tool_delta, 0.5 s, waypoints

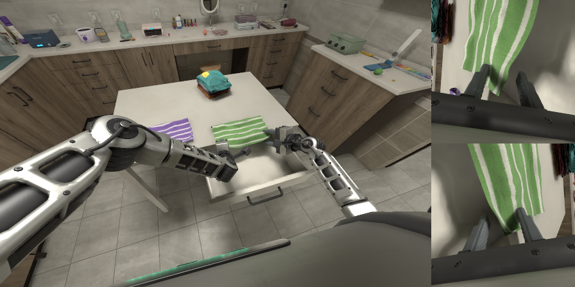R 240 513 443, -45 56 70, -16 -82 55, 47. L 32 513 384, 1 55 83, 16 82 -54, 47. Base. Head -12 52. Camera 1345, 0 79 62, 100 0 0

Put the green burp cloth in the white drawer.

R501506500503500500477 L500495499496500499477 B500500500 E500500
